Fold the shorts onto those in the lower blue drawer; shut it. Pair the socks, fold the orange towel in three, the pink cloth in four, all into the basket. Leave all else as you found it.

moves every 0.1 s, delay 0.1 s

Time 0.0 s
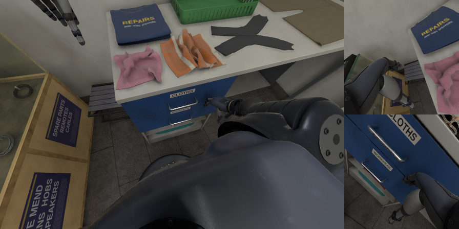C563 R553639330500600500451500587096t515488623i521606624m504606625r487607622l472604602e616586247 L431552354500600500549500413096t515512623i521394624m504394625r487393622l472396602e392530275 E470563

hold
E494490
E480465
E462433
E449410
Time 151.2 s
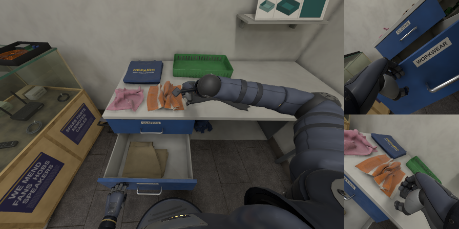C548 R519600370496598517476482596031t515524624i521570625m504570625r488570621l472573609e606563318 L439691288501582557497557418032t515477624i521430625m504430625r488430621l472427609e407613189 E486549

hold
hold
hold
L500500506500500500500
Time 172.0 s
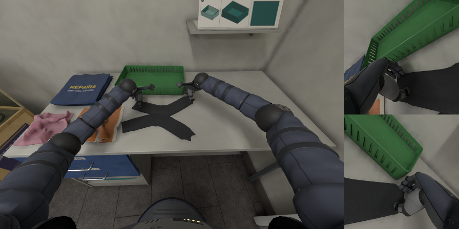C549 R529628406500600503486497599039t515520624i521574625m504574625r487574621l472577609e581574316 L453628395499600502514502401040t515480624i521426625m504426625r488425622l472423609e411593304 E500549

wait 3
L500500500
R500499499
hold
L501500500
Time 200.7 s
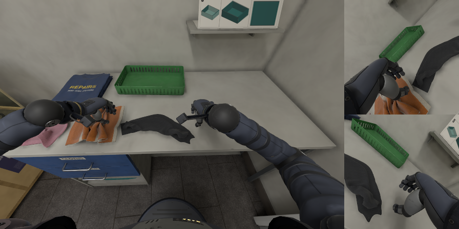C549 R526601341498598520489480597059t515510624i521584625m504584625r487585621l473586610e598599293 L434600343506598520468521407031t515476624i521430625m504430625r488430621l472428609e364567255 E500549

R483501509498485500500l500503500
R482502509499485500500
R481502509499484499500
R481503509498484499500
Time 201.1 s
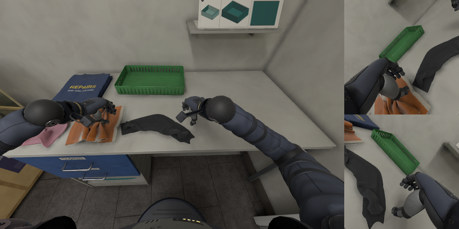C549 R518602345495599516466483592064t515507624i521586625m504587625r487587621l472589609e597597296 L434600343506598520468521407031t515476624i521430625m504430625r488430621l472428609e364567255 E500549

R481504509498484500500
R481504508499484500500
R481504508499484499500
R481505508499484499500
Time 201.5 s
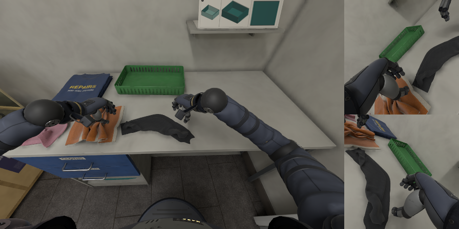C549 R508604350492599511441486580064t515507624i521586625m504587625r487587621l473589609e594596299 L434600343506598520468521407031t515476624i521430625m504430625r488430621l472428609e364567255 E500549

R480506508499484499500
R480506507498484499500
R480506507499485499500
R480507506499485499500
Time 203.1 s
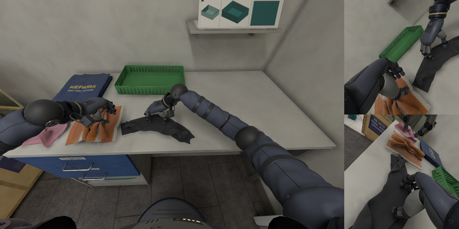C549 R481627357497600500401497517064t515507624i521586625m504587625r487587621l473589609e569594310 L434600343506598520468521407031t515476624i521430625m504430625r488430621l472428609e364567255 E500549

hold
R500500500
R500502500
R500503500
R500504500
R500504500
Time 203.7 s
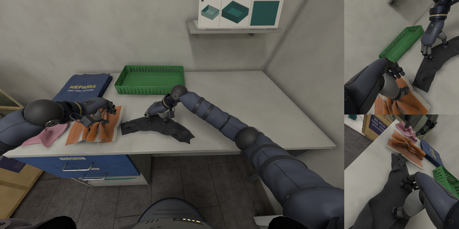C549 R481628357497600501401497517064t515507624i521586625m504587625r487587621l473589609e569595310 L434600343506598520468521407031t515476624i521430625m504430625r488430621l472428609e364567255 E500549

R500505500
R500505500
R500505499
R500506500
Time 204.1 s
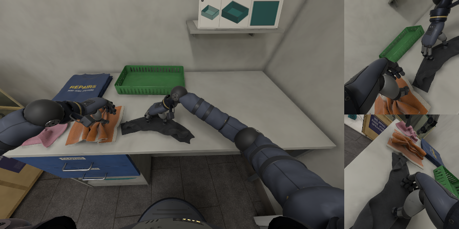C548 R481629358498600501401497517065t514507624i521586625m504587625r487587621l473589609e569595310 L434600343506598520468521407031t515476624i521430625m504430625r488430621l472428609e364567256 E500549

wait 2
R501505500
hold
Rt501502501
hold
Ri499501501
hold
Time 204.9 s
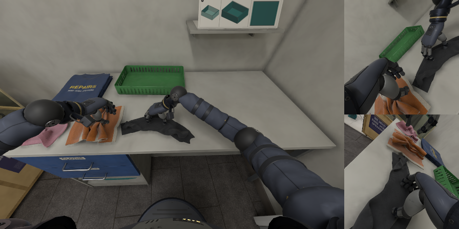C548 R481629358498600501401498517065t515507625i520586626m504586625r487587621l473589609e569595310 L434600343506598520468521407031t515476624i521430625m504430625r488430621l472428609e364567256 E500549

Rt501504500i500495500m500496500r500495500l500497500
Ri500498499m500495500
Ri500497500m500495500r500495500l500497500
Rt500504500i500495500m500495500r500495500l500496500
R500506500t500505500m500495500r500495500l500496500
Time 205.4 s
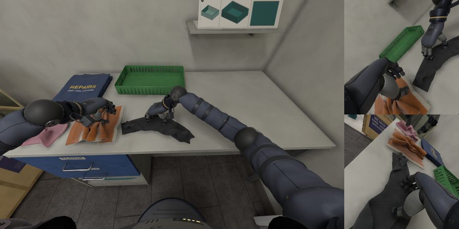C548 R481629358498600501401498517059t515507624i521581626m504580625r487579621l473583610e569595310 L434600343506598520468521407031t515476624i521430625m504430625r488430621l472428609e364567256 E500549

Ri500495500m500495500r500495500l500497500
Ri500495500m500495500r500495500l500497500
Ri500495500m500495500r500495500l500497500
Rt501501500i500495500m500495500r500495500l500497500
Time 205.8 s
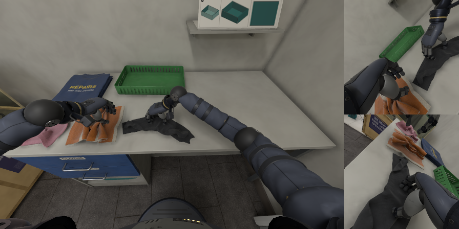C548 R481629358498600501401498517054t515507624i521577626m504575625r487574621l473579610e569595310 L434600343506598520468521407031t515476624i521430625m504430625r488430621l472428609e364567256 E500549

Ri500494500m500495500r500495500l500497500
R501505500i500494500m500495500r500495500l500496500
Ri500494500m500495500r500495500
Ri500494500m500495500r500495500l500496500
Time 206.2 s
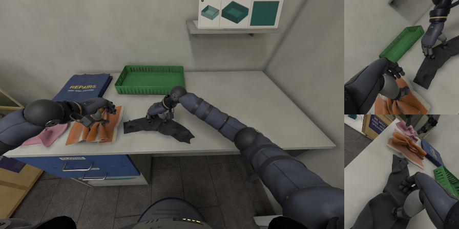C548 R481629358498600501401498517049t515506624i521570626m504569625r487568621l473575610e569595310 L434600343506598520468521407031t515476624i521430625m504430625r488430621l472428609e364567256 E500549

Ri500494499m500495500r500495500l500496500
R501506500i500493499m500495500r500495500l500496500
Ri500494500m500496500r500495500l500496500
Rt500502500m500496500r500495500l500495500
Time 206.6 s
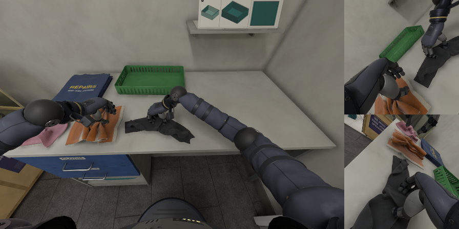C548 R481629358498600501401498517042t515506624i521563625m504563625r487561621l472570610e569595310 L434600343506598520468521407031t515476624i521430625m504430625r488430621l472428609e364567256 E500549

Ri500495500m500496500r500495500l500495500
Ri500494499m500496500r500495500l500494500
Ri500494499m500496500r500495500l500494500
Ri500495500m500496500r500495500l500494500
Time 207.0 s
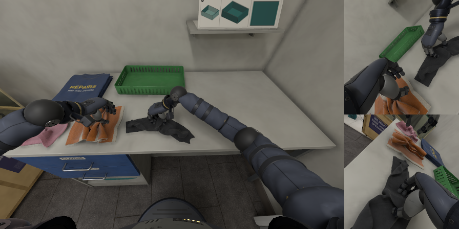C548 R481629358498600501401498517037t515506624i521558625m504558625r487555622l472563610e569595310 L434600343506598520468521407031t515476624i521430625m504430625r488430621l472428609e364567256 E500549

Ri500496500m500496500r500495500l500494500
Ri500495500m500496500r500495500l500494500
Ri500495500m500496501r500495500l500494500
Ri500495500m500496501l500494500
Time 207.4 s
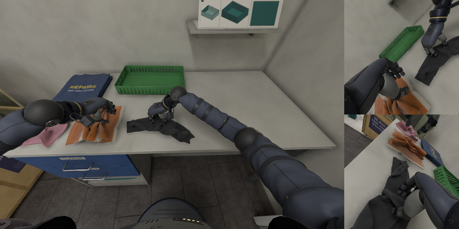C548 R481629358498600501401497517031t515506624i521553626m504552625r487548622l472554610e569595310 L434600343506598520468521407031t515476624i521430625m504430625r488430621l472428609e364567256 E500549

Ri500494498m500496500l501494499
Rm500495500
Rt501525498i499492497m500497498
Rt503540493i499487495m500495497l500499500
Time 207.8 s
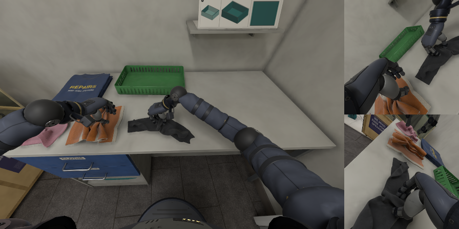C548 R481629358498600501401498517015t514516624i520545623m504547624r487547622l473549609e569595310 L434600343506598520468521407031t515476624i521430625m504430625r488430621l472428609e364567256 E500549

Rt505549486i498481491m501491495
Rt505538486i499483491m501490496
Rt505538485
Rt505539484
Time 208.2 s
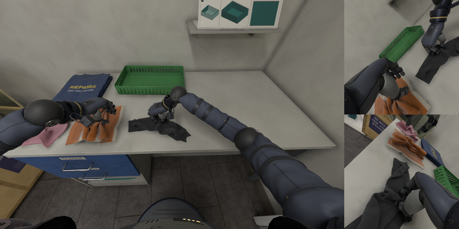C548 R481630358498600501401498517005t515525624i521543623m505545624r487547622l472549609e569595310 L434600343506598520468521407031t515476624i521430625m504430625r488430621l472428609e364567256 E500549

R500506499t505540484
hold
hold
R500506500t505540483
hold
R500505499
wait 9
R500495500
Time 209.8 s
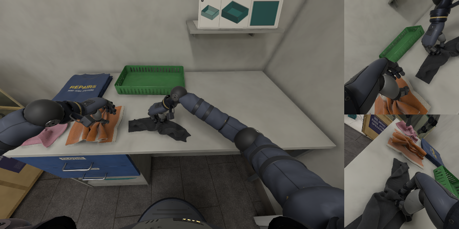C548 R481629358498600501401497517004t515526624i521544624m505546625r487547622l472549609e569595310 L434600343506598520468521407031t515476624i521430625m504430625r488430621l472428609e364567256 E500549

R500489499
R500479500
R500470499
R501464499
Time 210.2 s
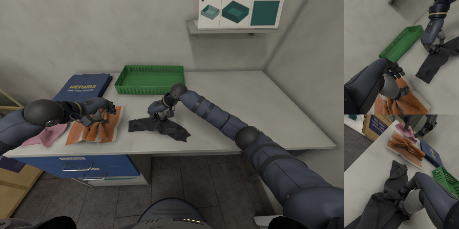C549 R481623357497600500401497517004t515526624i521545624m505546625r487547622l472549609e569592311 L434600343506598520468521407031t515476624i521430625m504430625r488430621l472428609e364567255 E500549

R501462500
R500462501
R500462501499501501500
R502461501500502502500
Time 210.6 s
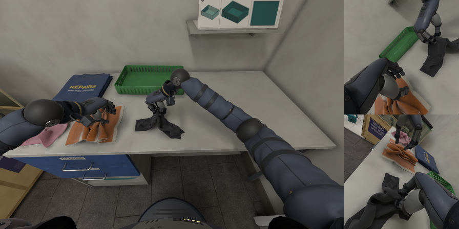C549 R481604357497600500402497518004t515526624i521545624m505546625r487547622l472549609e569585315 L434600343506598520468521407031t515476624i521430625m504430625r488430621l472428609e364567255 E500549

R503461501500502502500
R504462502500503502500
R504463503500504503500
R506465505501507503500
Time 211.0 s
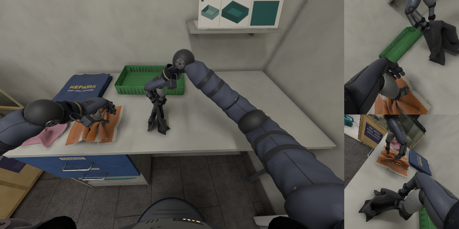C549 R483587358493600501403493522004t515527624i521545624m505547625r487547622l472549609e569577318 L434600343506598520468521407031t515476624i521430625m504430625r488430621l472428609e364567255 E500549

R508467507501510504500
R509474507502512504500
R510481507502513504500
R509485508502513503500
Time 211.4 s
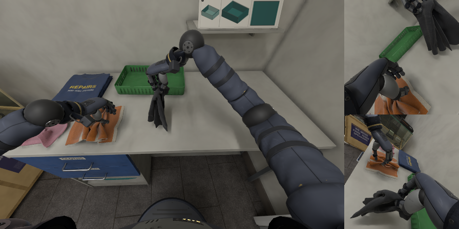C549 R486576361488599505408487536004t514527624i521545624m505547626r487547622l472549609e573574319 L434600343506598520468521407031t515476624i521430625m504430625r488430621l472428609e364567255 E500549

R509488508502513503500
R509490508502513503500
R508491507501514503500
R508492508501514503500e508496499
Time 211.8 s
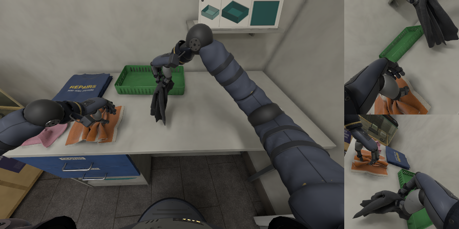C549 R490570365484598511419481556004t513527623i521545624m505547626r487548622l472549609e576573318 L434600343506598520468521407031t515476624i521430625m504430625r488430621l472428609e364567255 E500549

R508493508502513502500
R508493508502513502500
R508494508502514502500
R508494509502514502500
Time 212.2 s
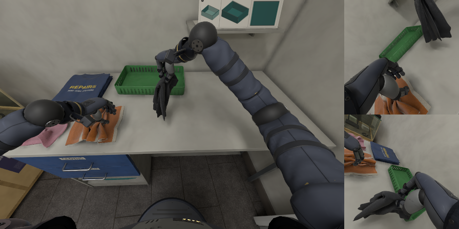C549 R494567369484597517434477571004t512527623i521545624m505548626r487548622l472549609e578571318 L434600343506598520468521407031t515476624i521430625m504430625r488430621l472428609e364567255 E500549

R508495510502513502500t507538484m501488493
R508495510502513501500
R508495510503514501500m501488493
R507495511503514501500
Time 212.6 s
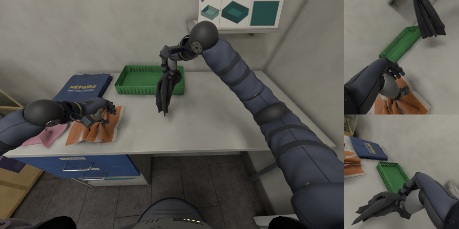C549 R497565374486596523450472582004t511527623i521545624m503547626r487548622l472549609e579570318 L434601343506598520468521407031t515476624i521430625m504430625r488430621l472428609e364567255 E500549

R507496511503514501500
R507496512503514501500
R507497512503513501500
R506497512503513501500
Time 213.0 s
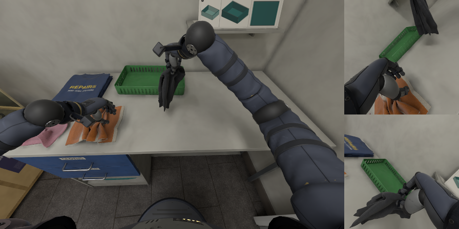C549 R500563379489595529467469589004t511527623i521545624m505548626r487548622l472549609e577569319 L434600343506598520468521407031t515476624i521430625m504430625r488430621l472428609e364567255 E500549

R506497512503513501500
R505498512503513501500
R505499511502512500500
R504499509502509500500
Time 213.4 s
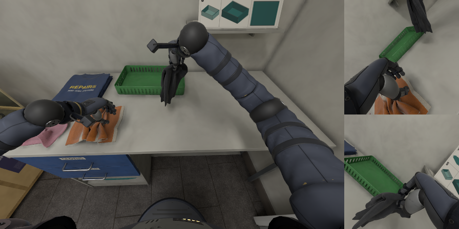C549 R503562384494593535485464592004t510528623i521545624m505548626r487549622l472549609e574568320 L434600343506598520468521407031t515476624i521430625m504430625r488430621l472428609e364567255 E500549

R502499506502507500500
R501500503r501498499
hold
R501500500
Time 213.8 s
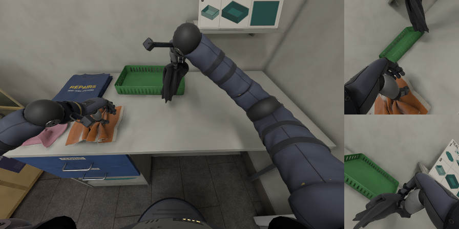C549 R504562387497593537493463593004t510528623i521545624m505548626r487549623l472549609e572568320 L434601343506598520468521407031t515476624i521430625m504430625r488430621l472428609e364567255 E500549

hold
hold
hold
hold
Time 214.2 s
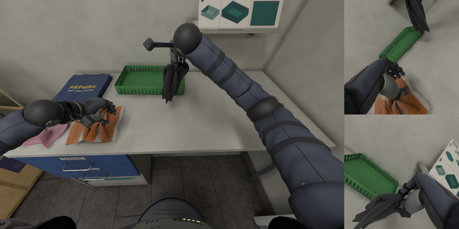C549 R504562387497593537493463593004t510528623i521545624m505548626r487549623l472549609e572568320 L434600343506598520468521407031t515476624i521430625m504430625r488430621l472428609e364567255 E500549

hold
hold
hold
hold
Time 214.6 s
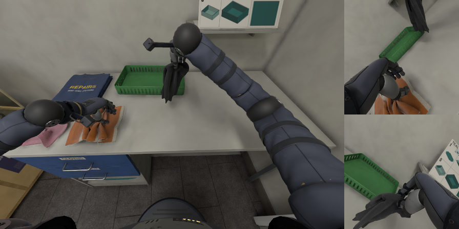C549 R504562387497593537493463593004t510528623i521545624m505548626r487549623l472549609e572568320 L434601343506598520468521407031t515476624i521430625m504430625r488430621l472428609e364567255 E500549

hold
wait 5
B504500500
B514500500
B528500500
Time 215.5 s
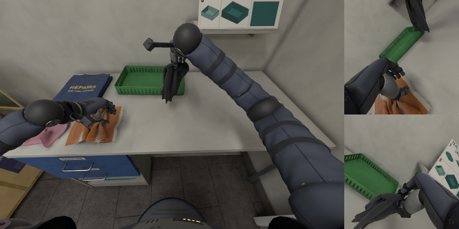C548 R504561387497593538493462592004t510528623i521545624m505548626r487549623l472549609e572568320 L434600343506598520468521408031t515476624i521430625m504430625r488430621l472428609e364567255 E500549

B541500500
B550500500
B556500500
B557500500
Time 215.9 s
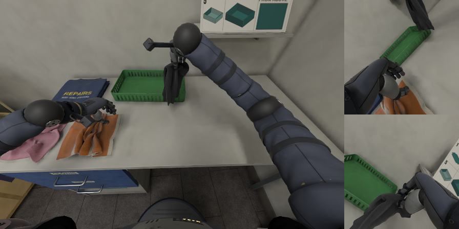C549 R504562387497593537493463593004t510528623i521545624m505548626r487549623l472549609e572568320 L434601343506598520468521407031t515476624i521430625m504430625r488430621l472428609e364567255 E500549

B554500500
B547500500
B537500500
B524500500
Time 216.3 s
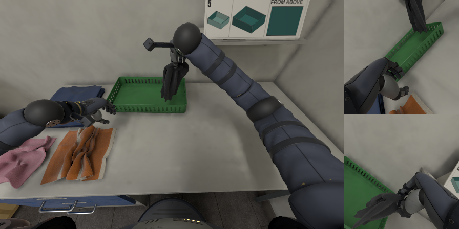C549 R504563387497593537493463593004t510528623i521545624m505548626r487549623l472549609e572568318 L434601342506598519468520407031t515476624i521430625m504430625r488430621l472428609e364567253 E500549

hold
hold
hold
hold
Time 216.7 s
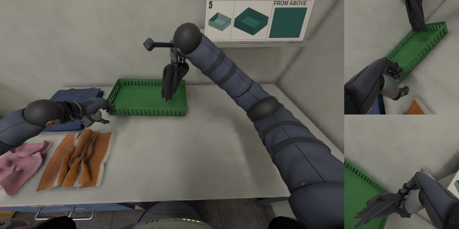C548 R504562387497593537493462592004t510528623i521545624m505548626r487549623l472549609e572568321 L434600343506598520468521407031t515476624i521430625m504430625r488430621l472428609e364567256 E500549

hold
hold
hold
hold
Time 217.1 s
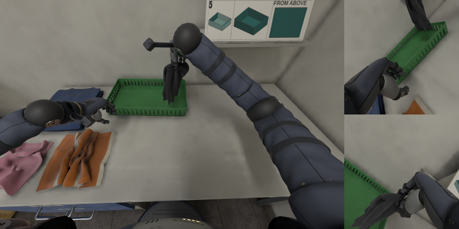C549 R504562387497593537493463593004t510528623i521545624m505548626r487549623l472549609e572568320 L434601343506598520468521407031t515476624i521430625m504430625r488430621l472428609e364567255 E500549

hold
hold
hold
hold
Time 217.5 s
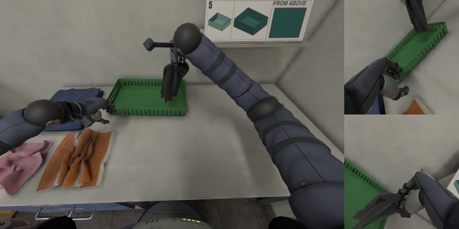C549 R504562387497593537493463593004t510528623i521545624m505548626r487549623l472549609e572568320 L434601343506598520468521407031t515476624i521430625m504430625r488430621l472428609e364567255 E500549

hold
hold
hold
hold
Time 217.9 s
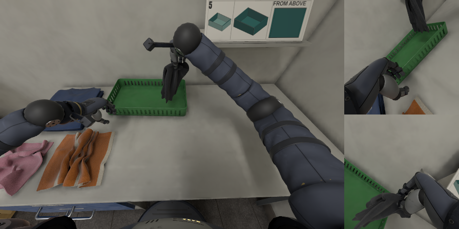C549 R504562387497593537493463593004t510528623i521545624m505548626r487549623l472549609e572568320 L434601343506598520468521407031t515476624i521430625m504430625r488430621l472428609e364567255 E500549

hold
hold
hold
hold
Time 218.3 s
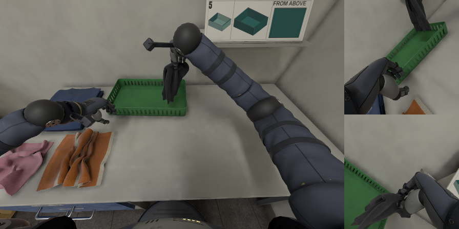C549 R504562387497593537493463593004t510528623i521545624m505548626r487549623l472549609e572568320 L434600343506598520468521407031t515476624i521430625m504430625r488430621l472428609e364567255 E500549

R501504502499500500500
R502509505498500500500
R504515507496500500500
R505520507495500500500
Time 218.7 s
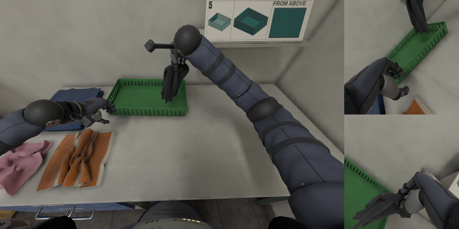C549 R505566389497594534493466594004t510528623i521545624m505548626r487549623l472549609e572569320 L434600343506598520468521407031t515476624i521430625m504430625r488430621l472428609e364567255 E500549

R506523504495501499500
R505524501494500499500
R505523495494500500500
R504522489494500500500
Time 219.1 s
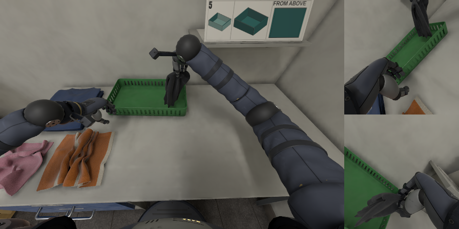C549 R507577388498597526493474596004t510528623i521545624m505548626r487549623l472549609e574574318 L434601343506598520468521407031t515476624i521430625m504430625r488430621l472428609e364567255 E500549

R503522489496500500500
R502523492497500500500
R501525496
R500526501e504510495
